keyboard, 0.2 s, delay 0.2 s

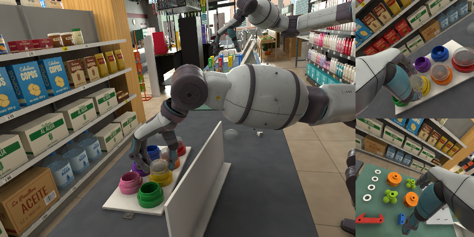R 266 130 1364, 0 100 0, -81 0 59, 119, tips 21 -14 152, 30 130 154, 6 130 155. L -94 338 555, 0 100 0, 96 0 -27, 47, tips 21 -24 153, 30 -91 155, 5 -90 154. Base. Camera 402, -4 35 94, 99 12 0

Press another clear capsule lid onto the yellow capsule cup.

L> f1 w1 z2 thumb -1 1 0 index 0 -2 0 middle 0 -2 0
